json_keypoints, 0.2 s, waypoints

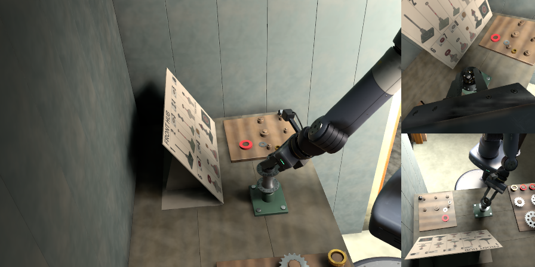R 426 232 959, 69 3 -72, 4 -100 0, 28. Camera -61 926 1727, 58 -54 -62, -73 -68 -9
{"arm": {"points": [343.0, 228.8, 1045.1, 425.4, 255.7, 958.7, 427.3, 208.0, 958.9]}}

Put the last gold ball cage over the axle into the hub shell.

{"arm": {"points": [343.8, 228.3, 1041.6, 426.2, 253.8, 955.2, 427.9, 209.1, 955.3]}}
